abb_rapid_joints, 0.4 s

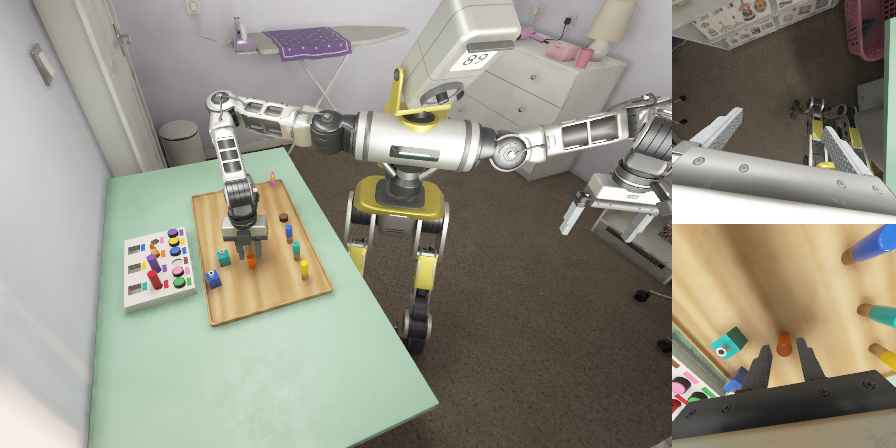R joints 73 103 -92 131 -99 74 15, 256 -399 54, 0 0 -100, -24 97 0, 35. L joints 20 110 5 120 120 -102 31, 282 372 297, 0 0 -100, 0 -100 0, 110. Torso joints 339. Base. Camera 892 -84 781, -74 -10 -67, -15 99 3
T_ROB_R: MoveAbsJ [73.5,102.6,-91.8,130.8,-99.2,74.4,15.3], vmax, fine, tool0;
T_ROB_R: g_MoveTo 35.1;
T_ROB_L: MoveAbsJ [20.0,110.2,5.4,120.3,120.3,-101.7,30.8], vmax, fine, tool0;
T_ROB_L: g_MoveTo 110.0;
Set_torso [338.8];
Set_base [0.0,0.0,0.0];

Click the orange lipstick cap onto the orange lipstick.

T_ROB_R: MoveAbsJ [71.4,101.4,-94.0,129.7,-101.9,70.9,16.2], vmax, fine, tool0;
